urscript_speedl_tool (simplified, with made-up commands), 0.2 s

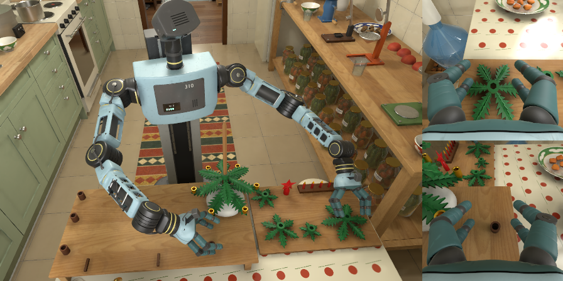R -11 812 461, 82 57 6, 7 0 -100, 68, tips 19 -42 131, 19 42 131, -19 42 131, -19 -42 131. L 462 859 570, 5 57 -82, -100 0 -6, 72, tips 19 44 131, 19 -44 131, -19 -45 131, -19 44 131. Base. Camera 948, -2 67 74, 100 2 0

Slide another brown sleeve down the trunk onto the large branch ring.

right: speedl(in_tool([-0.049, 0.012, 0.025, 0.00, 0.00, 0.00]), a=5)
right: rq_move(130)
right: set_thumb([0.000, 0.057, 0.001])
right: set_index([0.000, -0.059, 0.001])
right: set_middle([0.000, -0.067, 0.000])
right: set_ring([0.000, 0.062, 0.000])
left: speedl(in_tool([0.000, 0.000, 0.000, 0.00, 0.00, 0.00]), a=5)
left: rq_move(90)
left: set_thumb([0.000, 0.000, 0.000])
left: set_index([0.000, 0.000, 0.000])
left: set_middle([0.000, 0.000, 0.000])
left: set_ring([0.000, 0.000, 0.000])
set_base([0.000, 0.000, 0.00])
